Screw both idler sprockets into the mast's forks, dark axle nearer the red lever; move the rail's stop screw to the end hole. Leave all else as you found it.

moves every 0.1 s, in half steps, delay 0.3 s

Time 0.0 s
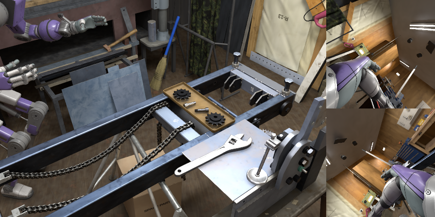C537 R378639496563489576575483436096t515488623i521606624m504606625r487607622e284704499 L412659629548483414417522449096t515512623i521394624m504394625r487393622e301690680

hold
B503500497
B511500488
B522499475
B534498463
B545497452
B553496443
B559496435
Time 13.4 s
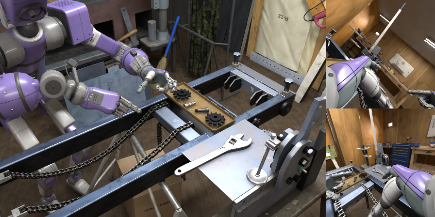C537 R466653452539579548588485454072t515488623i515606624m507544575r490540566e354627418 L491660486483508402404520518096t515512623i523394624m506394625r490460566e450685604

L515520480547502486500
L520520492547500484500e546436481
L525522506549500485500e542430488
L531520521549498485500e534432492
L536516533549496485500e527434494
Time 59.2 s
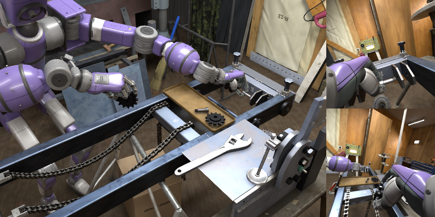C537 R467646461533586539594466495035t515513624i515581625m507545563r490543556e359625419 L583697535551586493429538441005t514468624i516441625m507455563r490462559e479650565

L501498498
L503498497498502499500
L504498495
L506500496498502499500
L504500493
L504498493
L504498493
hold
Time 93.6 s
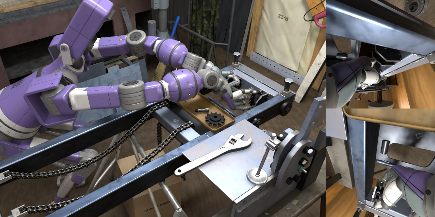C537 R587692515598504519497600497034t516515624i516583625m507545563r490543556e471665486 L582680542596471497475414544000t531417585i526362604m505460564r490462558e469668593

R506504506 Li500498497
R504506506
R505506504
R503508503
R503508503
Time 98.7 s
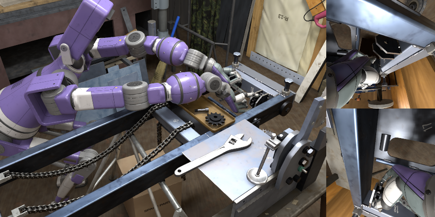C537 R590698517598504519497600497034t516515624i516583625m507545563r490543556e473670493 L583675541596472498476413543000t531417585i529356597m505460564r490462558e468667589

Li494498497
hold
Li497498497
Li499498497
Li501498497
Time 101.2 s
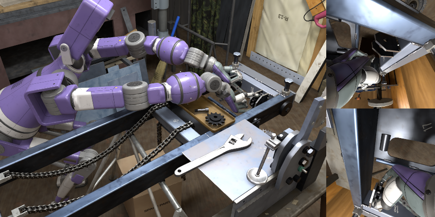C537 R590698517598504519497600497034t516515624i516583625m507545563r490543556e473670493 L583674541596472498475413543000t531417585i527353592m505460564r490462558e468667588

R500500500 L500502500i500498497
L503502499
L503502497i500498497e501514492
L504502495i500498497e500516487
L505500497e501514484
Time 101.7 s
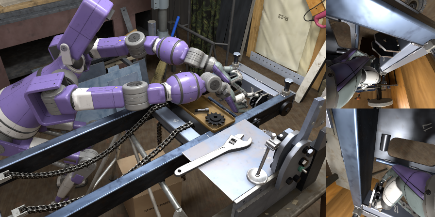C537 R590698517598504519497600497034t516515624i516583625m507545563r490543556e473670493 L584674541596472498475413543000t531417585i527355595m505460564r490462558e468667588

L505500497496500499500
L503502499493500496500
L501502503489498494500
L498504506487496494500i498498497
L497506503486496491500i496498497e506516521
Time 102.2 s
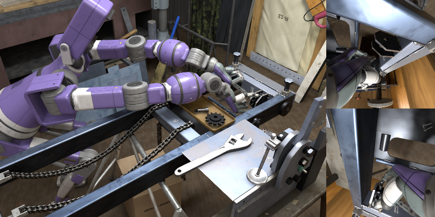C537 R590698517598504519497600497034t516515624i516583625m507545563r490543556e473670493 L585674540596471498475414545000t531417585i527355596m505460564r490462558e468670585

L497504503486498491500i494498497
L503498499505502504500i497498497
L503494499i501498497
Li503498497
Li503498497
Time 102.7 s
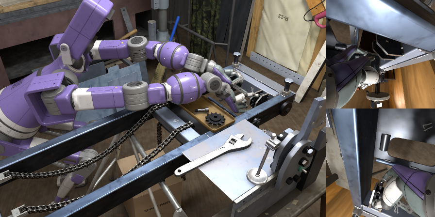C537 R590698517598504519497600497034t516515624i516583625m507545563r490543556e473670493 L584676542594466504470420552000t531417585i524355596m505460564r490462558e469673590

Li502498497
hold
hold
R499498497 L499502502498498499500
L497502501497498497500
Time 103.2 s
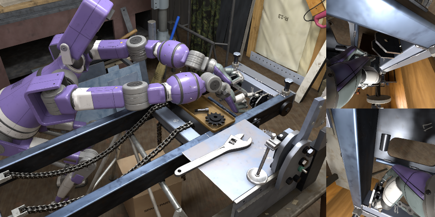C537 R590698517598504519497600497034t516515624i516583625m507545563r490543556e473670493 L585675541595469501472417549000t531417585i526355596m505460564r490462558e469671587

L497504501495498496500
L497504501495498496500
L497504501493498496500
L497504501
L499504502496500499500
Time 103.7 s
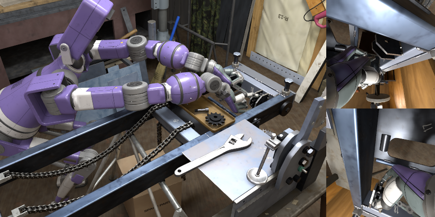C537 R590698517598504519497600497034t516515624i516583625m507545563r490543556e473670492 L584676542594467503470419550000t531417585i527355596m505460564r490462558e469672589

L500502500496500499500
L501500498
L501500496
L501500496
L501500496
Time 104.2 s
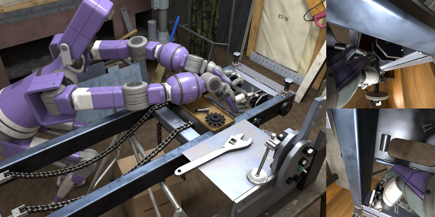C537 R590698517598504519497600497034t516515624i516583625m507545563r490543556e473670492 L584676542594465505468422553000t531417585i527355596m505460564r490462558e469673590

hold
L501498496
L503498497
hold
L501500498
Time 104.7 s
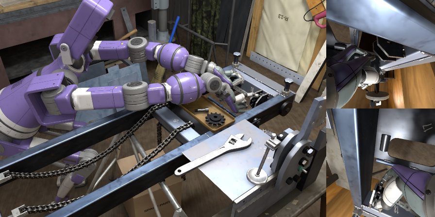C537 R590698517598504519497600497034t516515624i515583625m507545563r490543556e473670492 L585677541594465505468422554000t531417585i527356596m505460564r490462558e469673588

L501500498
hold
hold
hold
R500500500t502514498i501485499 L495494503i499498497
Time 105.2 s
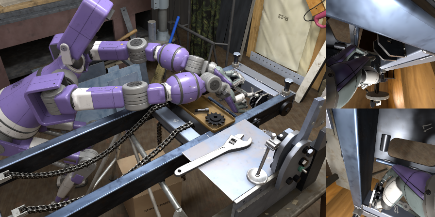C537 R590698517598504519497600497034t516515624i515583625m507545563r490543556e473670492 L585676541594465505468422553000t531417585i527355596m505460564r490462558e469674587

Rt500504500i500496500 L490488505
Rt500499500i500501500 L484480511497500501500
Rt500498500i500501500 L477474512492500504500
Rt500498500i500502500 L473464512482498509500i501498497
R498500499t500498500i500502500 L472458510472498514500
R494500498t500492500i500506500m500499502r500499502 L472456508460500519500
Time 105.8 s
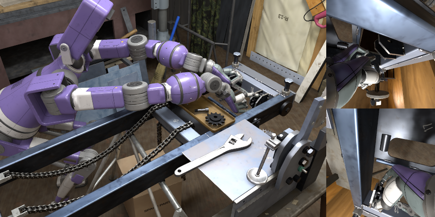C537 R590698517598503519497600497036t516513624i515584626m507545563r490543556e473670492 L582674542594466506469422555000t531417585i526356596m505460564r490462558e469672591

R489498494i500506500m500499506r500499505 L474452508453500521500
R482494490r500499505 L474452508452498524500i500498497
R477488486t499498500i500501500m500500506r500499505 L473452506452498524500
R473478485i500498500m500500506r500499505 L473450506450498526500
R475466486498498499500r500499504 L472454508449498528500i500498497
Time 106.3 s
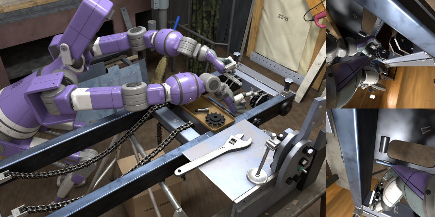C537 R588698516598503519497600497046t516506624i515591626m507544567r490542560e472669490 L575663545598484515479440577000t531417585i527356597m505460564r490462558e469666602

R477452486494492498500 L467462506451496528500
R482444490490488499500r500499501 L461474502453496529500
R485436489486482498500 L456482500453494533500i500498497
R485438493481476494500 L451492497457494534500
R484450493477472493500 L449496496458494537500
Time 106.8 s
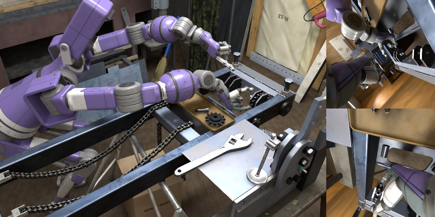C537 R582689513597503522498600494047t515504624i515589626m507544574r490541566e468662479 L567653546597517517487476596000t531417585i526357598m505460564r490462558e467662607

R479464493475468492500 L447500495458496537500i501498497
R475480492471464491500 L448502498458496537500
R473490491470460490500 L449502496458494539500
R471496493470458490500 L448502498458494539500i500498497
R469498492468460489500e485518462 L446502497458494539500
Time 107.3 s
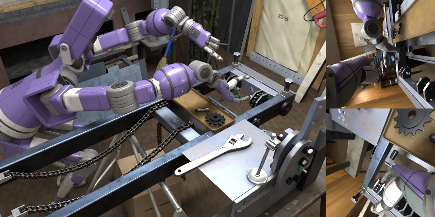C537 R577676511589504545508597475047t515504624i515589626m507544574r490540566e464657472 L553652545585552508484512598000t531417585i526358599m505460564r490462558e467662613

R471500493468460489500e485516468 L448504498460492539500
R471500493467458491500 L447504495462492540500i500498497
R471496493467458491500 L446504497465492543500e494506523
R470494496468458489500 L444504497466490546500
R470498494468460489500 L444504497468490546500i500498497
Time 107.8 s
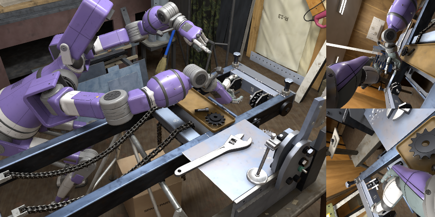C537 R568676510568514572529584455047t515504624i515589626m507544574r490540566e460660462 L538654543561578487469539586000t531417585i526359600m505460564r490462558e466666620

R472498495468458489500 L442508496469490549500
R472496497468458489500 L444506497469488549500
R471496499470460490500 L446506497470488547500i500498497
R472496497470462490500 L448508498471490545500
R475498498471464493500 L450508498472492541500
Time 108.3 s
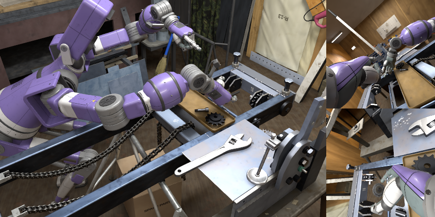C537 R559675509540533585555566449047t515504624i515589626m507544574r490540566e457661458 L521656542528589465443545569000t531417585i526360601m505460564r490462558e465669626

R482498498477472494500 L461506498479494533500i501498497
R485498499485480495500 L473504498486494523500
R492498499492488498500 L486502498492498512500
Li500498497
R502500501500500500500
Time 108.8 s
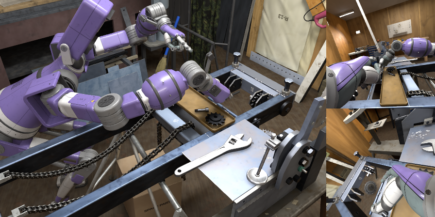C537 R552675509517552584574549454047t515504624i515589626m507544574r490540566e456661457 L508657540500584445423535554000t531417585i526361602m505460564r490462558e463674631

hold
R500500500t508507500i504506500m499498496r500499496 Li500498497
Rt509516501i504509499m499499495
Rt507516501i504509499r500499496
Rt506518499i505509499m500499496r500499497 Li500497497
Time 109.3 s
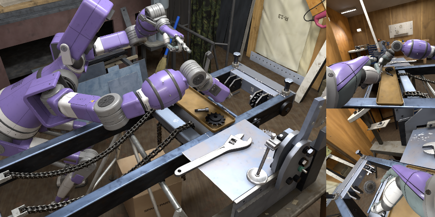C537 R551675509515554583576547456047t515505624i515589626m507544574r490540566e456661457 L507657540498582443422534552000t531417585i526361603m505460564r490462558e463676631

Rt505520495i504509498m500499497r500499497
Rt505520495i503509498m500498497
Rt504519493i501509497m500498497 Li500498497
Rt503519491i501508497 Li501498497
Rt502518490i501506497
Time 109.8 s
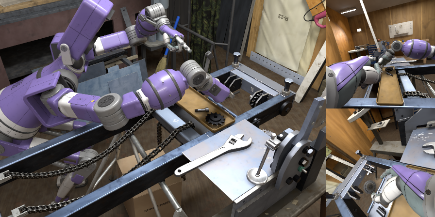C537 R551675509515554583576547456026t527532622i523605624m506542567r490538560e456661457 L507657540498582443422534552000t531417585i526359601m505460564r490462558e463675631

Rt502517489i501506497 Li501498497
Rt501516488i501506497
Rt501514488i501507496
Rt500513490i500506497 Li500498497
Rt500512490i500505497 B500500501
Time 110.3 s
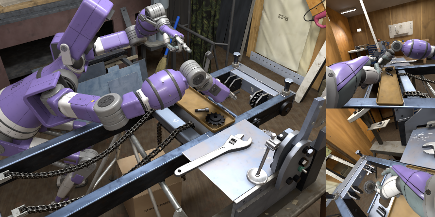C537 R551675509515554583576547456003t531560609i524616619m506540564r490538559e456661457 L507657540498582443422534553000t531417585i526360601m505460564r490462558e463675631

Rt500511490i500504497 B499499511
Ri500503498 Li500498497 B499499527
Rt500504495i500503498 B498498540
Rt500502497i501503498 B498498540
Ri501503498 Li500498497 B499498529
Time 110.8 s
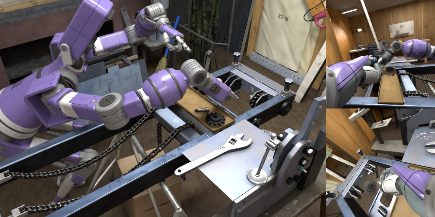C537 R552675512513554583577547457000t532580592i525622616m506540564r490538559e457661458 L507657543499582443421534551000t531417585i526361602m505460564r490462558e462675632

Rt500501498
Ri500503497
Rt500500498i500503497 Li500497497
Rt500500498
Ri500503498
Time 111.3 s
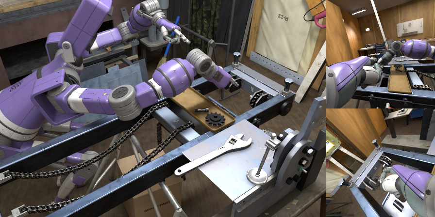C537 R554675532505554584581547465000t531583588i526628612m506540564r490538559e466661469 L506657557505582443416534543000t531417585i526362603m505460564r490462558e452675643

Li500498497
Rt500500499i500503497 Li500498497
Ri500503497 Li501498497
Li501498497
Ri500503498
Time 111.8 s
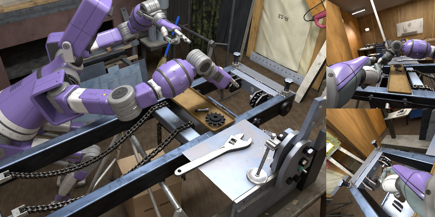C537 R554675531505554584581547465000t531583586i525629611m506540564r490538559e466661469 L506657557505582443416534543000t531417585i526360601m505460564r490462558e452675642

hold
Ri500503497 Li500498497
Ri500503497
hold
Ri501505496 Li500498497
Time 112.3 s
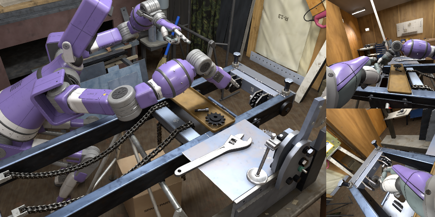C537 R554675531505554584581547465000t531583585i525631610m506540564r490538559e466661469 L506657557505582443416534543000t531417585i526361602m505460564r490462558e452675642

Ri501505495
hold
Ri500503497 Li500498497
Ri500503497
hold
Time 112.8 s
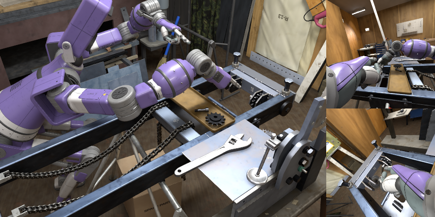C537 R554675531505554584581547465000t531583585i526636605m506540564r490538559e466661469 L506657557505582443416534543000t531417585i526362603m505460564r490462558e452675642

Ri500503497 Li500497497
hold
Ri501503497
Ri501502497 Li501498497
R503512499i501502497 Li501498497
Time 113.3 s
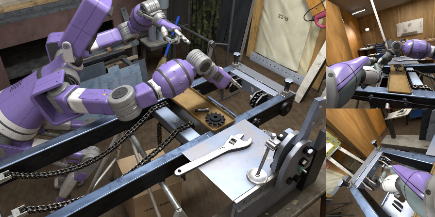C537 R554675531505554584581547465000t531583585i526640601m506540564r490538559e466661469 L506657557505582443416534543000t531417585i526361602m505460564r490462558e452675642

R506526500i500503497
R515544501i500503497 Li500498497
R522556505
R527560509i500501499
R531556514i500502498 Li500498497
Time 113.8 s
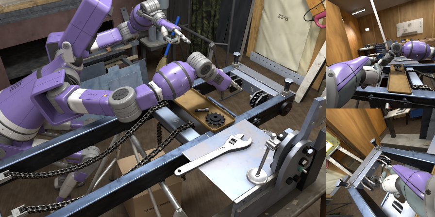C537 R555679531505554584581547465000t531583585i527642599m506540564r490538559e466662468 L506657557505582443416534543000t531417585i526360601m505460564r490462558e452675642

R530544516
R529534516
R523522512 Li500498497
R516512509
R512502508
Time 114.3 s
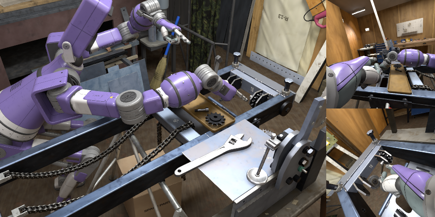C537 R562693534505554584581547465000t531583585i527644597m506540564r490538559e470668473 L506657557505582443416534543000t531417585i526361603m505460564r490462558e452675642

R514494509 Li500498497
R517500512
R521514513i501502498
R524524516i504502497 Li501497498
R524526516i506502497
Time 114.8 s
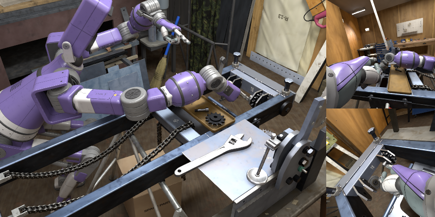C537 R567694537505554584581547465000t531583585i525644597m506540564r490538559e473670480 L506657557505582443416534543000t531417585i526362604m505460564r490462558e452675642

R524524516 Li500498498
R523522514i507499501 Li500498497
R510520508i506498502 Li500498497
R494514498i504499501 Li500498497
R477494486 Li500498497
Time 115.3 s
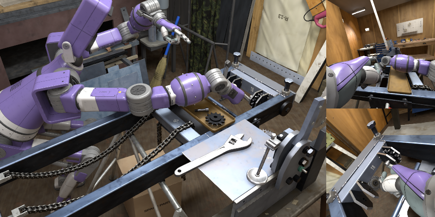C537 R573701540505554584580548464000t531583585i525646595m506540564r490538559e477673490 L506657556505582444416534543000t531417585i526359601m505460564r490462558e452675642

R467476479
R465462478
R468458481 Li501498497
R484468493
R501480503
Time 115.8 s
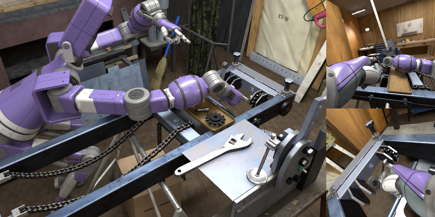C537 R569700538505554584581547465000t531583585i529644596m506540564r490538559e475673484 L506657557505582443416534543000t531417585i526361602m505460564r490462558e452675642

R517498512 Li500498497
R525514514
R526524517i504500500
R524524516 Li500497497
R524524518i505499501
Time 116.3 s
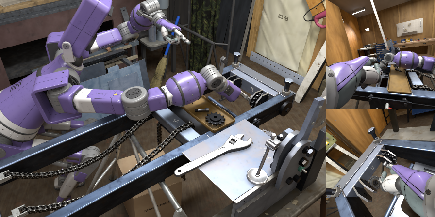C537 R568695537505554584580548465000t531583585i525644596m506540564r490538559e474670481 L506657557505582443416534543000t531417585i526362603m505460564r490462558e452675642

R524524516
R512522508 Li500498497
R496516499i504500499 Li500498497
R477496488
R464478480 Li500498497
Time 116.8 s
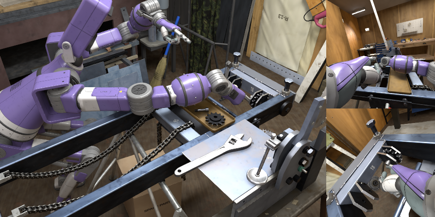C537 R574702540506554584580548464000t531583585i525643598m506540564r490538559e477674493 L506657556505582444416534543000t531417585i526359600m505460564r490462558e452675642

R463462477e478472438 Li501498497
R470460482
R485468493
R504480501 Li500498497
R515498511
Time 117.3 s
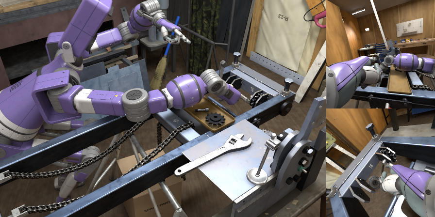C537 R567698537506554584581547465000t531583585i528643597m506540564r490538559e474672481 L506657557505582443416534543000t531417585i526360602m505460564r490462558e452675642

R522514516i502500500
R526524517 Li500498497
R524526516
R524524516
R524524516 Li500498497
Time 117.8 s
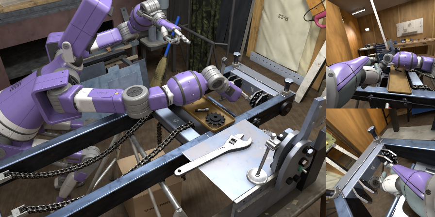C537 R569697538505554584580548464000t531583585i525643596m506540564r490538559e475670483 L506657556505582443416534543000t531417585i526361603m505460564r490462558e452675642

R512520508
R496516499i503500500
R477496486 Li500497497
R466478481
R473476485
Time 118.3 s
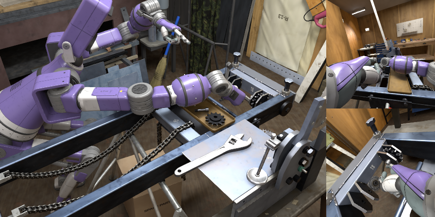C537 R574703540506553584580548464000t531583585i526643597m506540564r490538559e477674493 L506657557505582443416534543000t531417585i526362604m505460564r490462558e452675642

R489492494 Li501498497
Li501498497
hold
R498498499 Li500498497
R489486494
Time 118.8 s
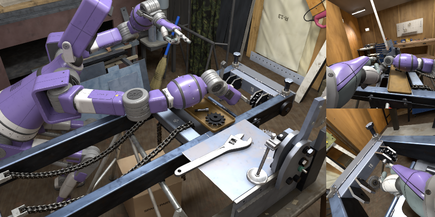C537 R568700538505554584581547465000t531583585i527643597m506540564r490538559e474672482 L506657557505582443416534543000t531417585i526360601m505460564r490462558e452675642

R481470487
R488468492 Li500498497
R503478503
R515498513500500500500
R522516516i501500500 Li500498497
